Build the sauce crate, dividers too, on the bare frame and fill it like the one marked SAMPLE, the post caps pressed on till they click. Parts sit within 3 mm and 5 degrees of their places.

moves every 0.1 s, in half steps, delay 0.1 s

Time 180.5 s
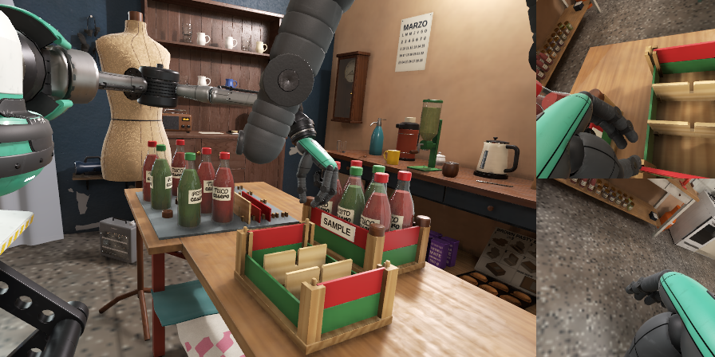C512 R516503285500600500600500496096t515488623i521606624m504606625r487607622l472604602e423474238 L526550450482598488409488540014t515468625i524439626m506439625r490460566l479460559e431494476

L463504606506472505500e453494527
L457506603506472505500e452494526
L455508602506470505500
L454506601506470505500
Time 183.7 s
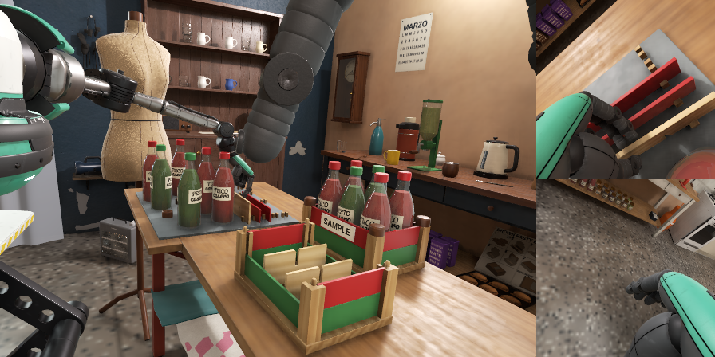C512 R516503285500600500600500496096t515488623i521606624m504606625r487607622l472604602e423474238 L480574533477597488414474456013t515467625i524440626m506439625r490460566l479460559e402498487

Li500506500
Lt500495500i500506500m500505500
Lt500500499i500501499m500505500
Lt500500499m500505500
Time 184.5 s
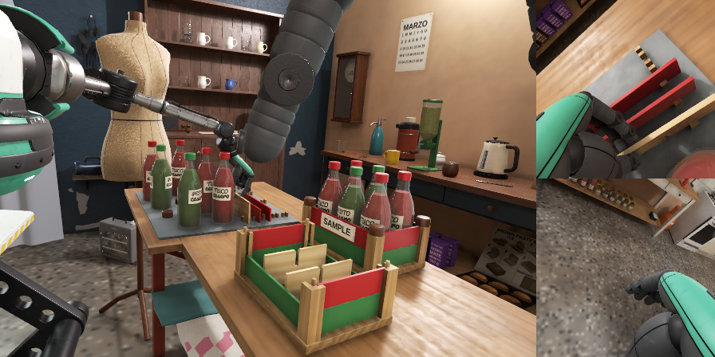C512 R516503285500600500600500496096t515488623i521606624m504606625r487607622l472604602e423474238 L480574533478597488414474456003t515463625i524446626m506445625r490460565l479460558e402498487

L500476500t501486496i498509497m500505498r500500497l501500497
L501452496r500500497l501499498
L509434482501500498500l501499498
L521428463502500497500r500500497l500500498
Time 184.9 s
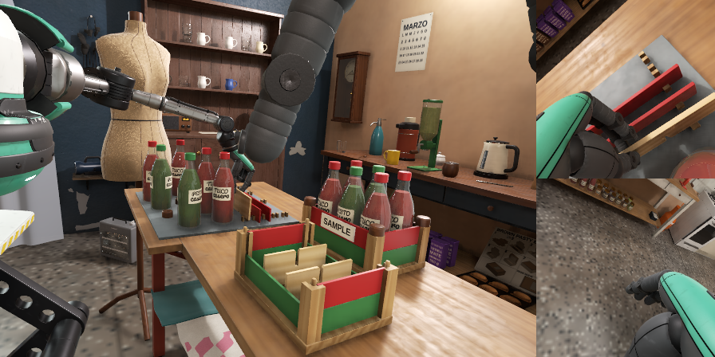C512 R516503285500600500600500496096t515488623i521606624m504606625r487607622l472604602e423474238 L481567532478597488414475455001t515462625i525447626m507445626r490460561l479460555e399496487

L539436441502500497500
L553448422504500495500r500499497l500500498
L560456410504500495500e508480499
L560460407504500495500
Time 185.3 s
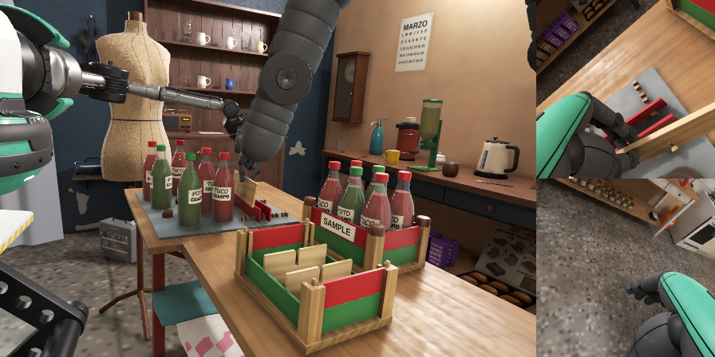C512 R516503285500600500600500496096t515488623i521606624m504606625r487607622l472604602e423474238 L490555518481598491413479455001t515462625i525447626m507445626r490459558l479460553e398492487

L560460407504498495500r500499498l500499498
L559462406504498495500
L558460403505500494500
L555464401503500492500t502487496r499499499
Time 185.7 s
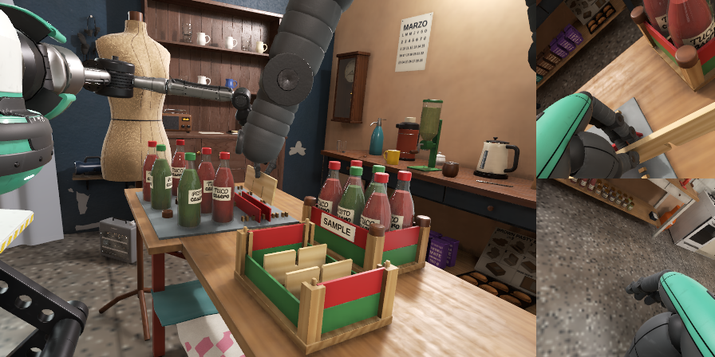C512 R516503285500600500600500496096t515488623i521606624m504606625r487607622l472604602e423474238 L503547498485599494413484453001t515462625i525447626m507445626r490458556l478459551e404490486

L552468398503500492500e540480491
L548470397504500495500e544482489
L544472395504500495500e550482486
L540480391505500494500
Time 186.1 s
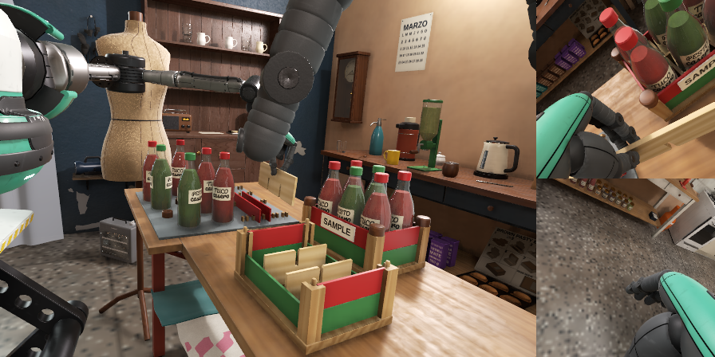C512 R516503285500600500600500496096t515488623i521606624m504606625r487607622l472604602e423474238 L514541474490599497413490452001t515462625i525447626m507445626r490458556l478459551e413487484

L537478389506500492500
L528488387505500494500
L526490386505498494500e555488475
L523494386505498494500t503488496i497509496r500499500e560484469
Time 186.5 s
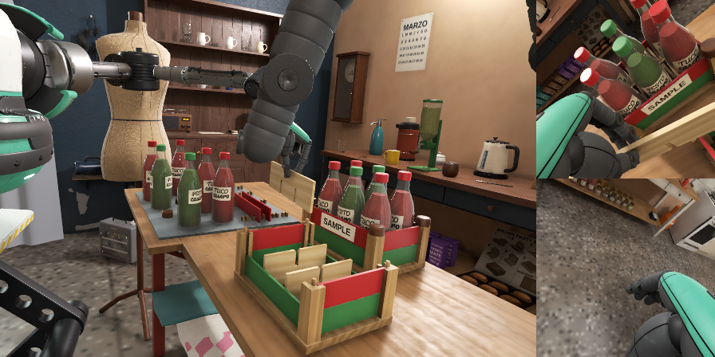C512 R516503285500600500600500496096t515488623i521606624m504606625r487607622l472604602e423474238 L519538454495600501413496452001t515462625i525447626m507445626r490458556l478459551e423485480

L520496384504500495500e560490466
L516496383502500494500e563490458
L513500383505500494500e566492452
L515502384505500494500e565490447
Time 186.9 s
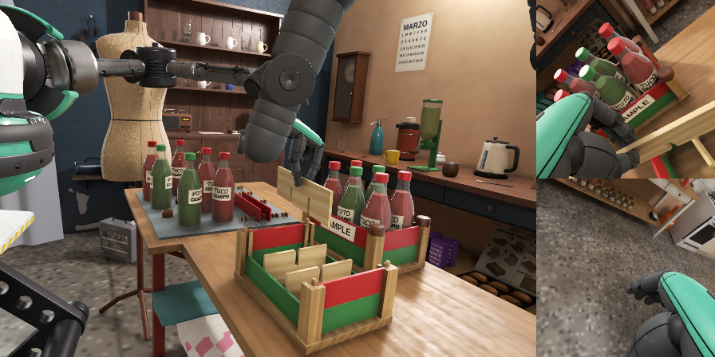C512 R516503285500600500600500496096t515488623i521606624m504606625r487607622l472604602e423474238 L523538430499600504413501451001t515462625i524447626m507445626r490457556l478459551e436482471

L515508390505500494500
L513516403504500495500
L508532435502500497500
L503540470
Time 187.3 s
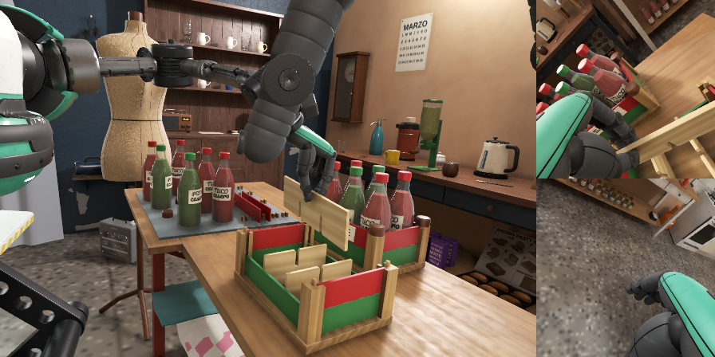C512 R516503285500600500600500496096t515488623i521606624m504606625r487607622l472604602e423474238 L526542410502600507413506451001t515462625i524447626m507445626r490457556l478459551e448483460

L501528493
hold
L499500502
hold
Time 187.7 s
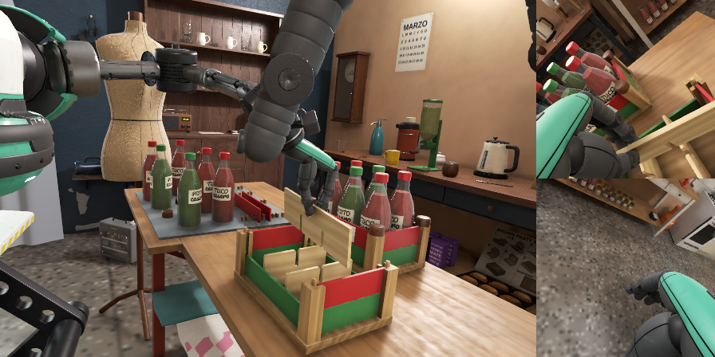C512 R516503285500600500600500496096t515488623i521606624m504606625r487607622l472604602e423474238 L526545410503600507413506451001t515462625i524447626m507445626r490457556l478459551e449485459

hold
hold
L500498500499496502500
L502498501498494503500
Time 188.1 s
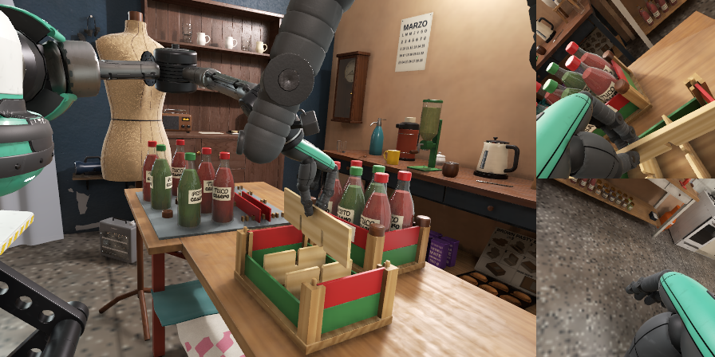C512 R516503285500600500600500496096t515488623i521606624m504606625r487607622l472604602e423474238 L526545410502600507414505450001t515462625i524447626m507445626r490457556l478459551e449485459

L503498500498492506500
L503498500497492508500
L501498498497492508500
L502498501497494508500
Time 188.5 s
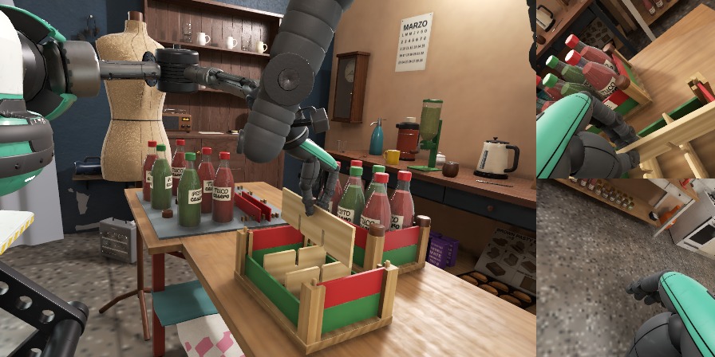C512 R516503285500600500600500496096t515488623i521606624m504606625r487607622l472604602e423474238 L526545410497600504416500445001t515462625i524447626m507445626r490457556l478459551e450486458

L500498503498494506500
L500498503498494503500
L500498500
hold
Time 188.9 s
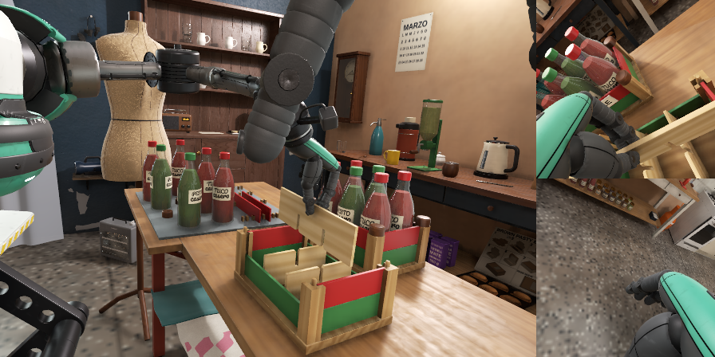C512 R516503285500600500600500496096t515488623i521606624m504606625r487607622l472604602e423474238 L526545410494600503418497442001t515462625i524447626m507445626r490457556l478459551e450486457

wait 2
L500504500
L500508500499500502500
L500510500
L500508500e504498495
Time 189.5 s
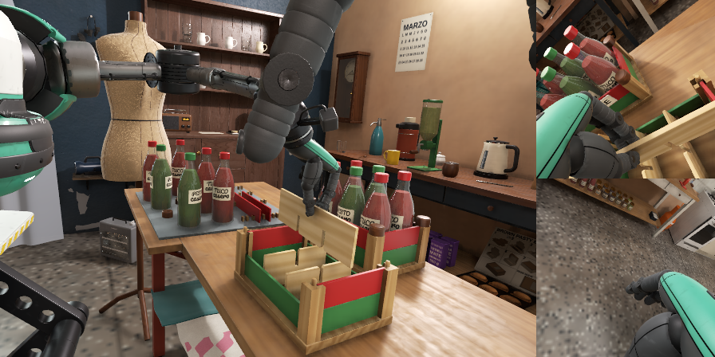C512 R516503285500600500600500496096t515488623i521606624m504606625r487607622l472604602e423474238 L526546410494600502418496442001t515462625i524447626m507445626r490457556l478459551e451486457

L500510500
L500512500
L498512499
L500510500
